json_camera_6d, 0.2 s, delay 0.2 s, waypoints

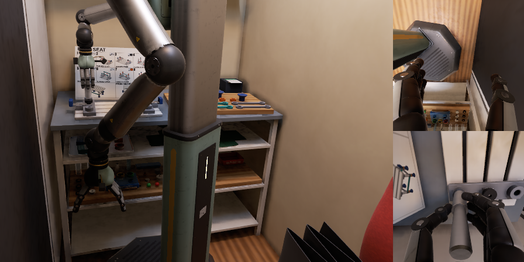R -537 -229 1604, -6 93 36, 35 35 -87, 26, tips 0 -20 144, 23 15 145, 0 23 147, -23 15 145. L -319 247 1076, -7 94 33, -95 3 -30, 126, tips 0 76 145, 23 -74 147, 0 -74 147, -23 -74 147. Base. Camera 1301, 6 -93 -35
{"right": {"position": [-0.537, -0.229, 1.604], "rotation": [0.936, -0.072, 0.344, 0.346, 0.355, -0.868], "gripper": 0.026, "thumb": [0.000, -0.020, 0.144], "index": [0.023, 0.015, 0.145], "middle": [0.000, 0.023, 0.147], "ring": [-0.023, 0.015, 0.145]}, "left": {"position": [-0.319, 0.247, 1.076], "rotation": [0.290, 0.339, -0.895, -0.954, 0.031, -0.297], "gripper": 0.126, "thumb": [0.000, 0.076, 0.145], "index": [0.023, -0.074, 0.147], "middle": [0.000, -0.074, 0.147], "ring": [-0.023, -0.074, 0.147]}, "base": [0.000, 0.000, 0.000]}

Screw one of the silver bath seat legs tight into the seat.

{"right": {"position": [-0.534, -0.228, 1.604], "rotation": [0.989, 0.105, -0.107, -0.137, 0.345, -0.929], "gripper": 0.011, "thumb": [0.000, -0.012, 0.142], "index": [0.023, 0.014, 0.145], "middle": [0.000, 0.014, 0.145], "ring": [-0.023, 0.016, 0.145]}, "left": {"position": [-0.319, 0.247, 1.077], "rotation": [0.288, 0.339, -0.896, -0.955, 0.032, -0.295], "gripper": 0.126, "thumb": [0.000, 0.076, 0.145], "index": [0.023, -0.074, 0.147], "middle": [0.000, -0.074, 0.147], "ring": [-0.023, -0.074, 0.147]}, "base": [0.000, 0.000, 0.000]}
